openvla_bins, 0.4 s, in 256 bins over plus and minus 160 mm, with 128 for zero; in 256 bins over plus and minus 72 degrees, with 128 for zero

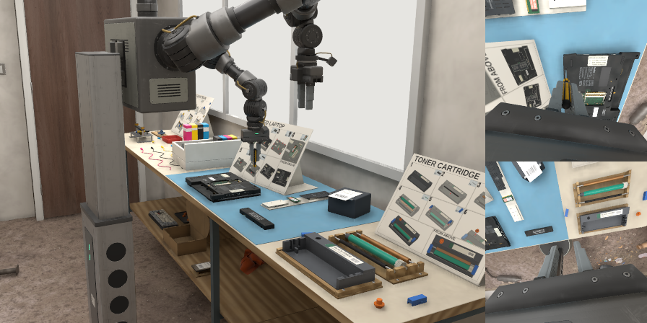R 195 -175 1616, 0 97 24, 48 21 -85, 30. L 51 -14 2158, 0 97 24, -98 5 -21, 14. Base. Camera 1457, 0 -97 -24

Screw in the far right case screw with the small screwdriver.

128 128 128 128 128 128 69 127 128 126 128 48 109 0 128 128 128
